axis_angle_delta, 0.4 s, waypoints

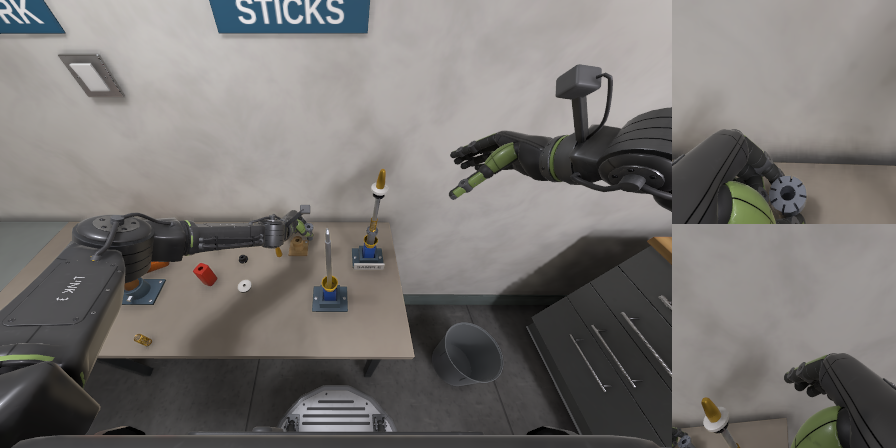R 461 -222 404, 23 63 -74, 94 -34 0, 96, tips 15 -12 123, 21 106 124, 4 106 125, -13 107 122, -28 104 102. L 623 93 44, 19 -49 -85, -93 -36 0, 9, tips 15 -29 124, 15 -62 125, 7 -44 69, -10 -41 62, -21 -40 56. Base. Head 0 49. Camera 102 -1 673, 66 0 -75, 0 -100 0

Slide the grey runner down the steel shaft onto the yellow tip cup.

right position: 0.0 0.0 0.0
left position: -0.3 -0.3 2.3; rotation: 0.05 0.06 -1.00 0.8; gripper: 0.0; thumb: 0.1 -0.5 -0.1; index: 0.1 0.4 -0.1; middle: 0.0 0.0 -0.1; ring: 0.0 0.0 0.0; little: 0.0 0.0 0.0
base: 0.0 0.0 0.0
head: 0.1 0.0
